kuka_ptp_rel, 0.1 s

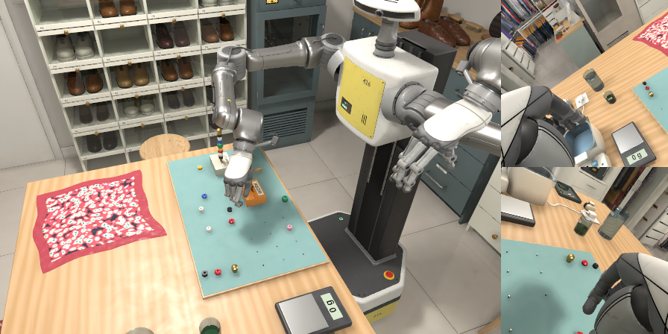R joints 88 28 -76 83 -108 48 -143, 620 161 85, 1 12 -99, 71 69 9, 19, tips 15 24 122, 18 71 123, 7 47 79, -11 44 71. L joints -24 97 74 112 103 -99 26, 398 546 416, 0 0 -100, -100 0 0, 104, tips 9 10 133, 25 -112 135, 6 -113 135, -11 -113 131. Torso joints 686. Base. Camera 933 949 888, -31 -72 -62, -92 40 -1

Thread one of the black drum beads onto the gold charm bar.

R: PTP_REL {A1 -2.33, A2 1.34, A3 0.66, A4 -1.24, A5 2.86, A6 -1.05, A7 -1.81}
R: GRIP(13.7)
R: SET_thumb({thumb_x 0.2, thumb_y 2.5, thumb_z -0.5})
R: SET_index({index_x 0.3, index_y -2.4, index_z -0.7})
R: SET_middle({middle_x 0.4, middle_y 0.0, middle_z -1.6})
R: SET_ring({ring_x 0.0, ring_y -0.1, ring_z -1.6})
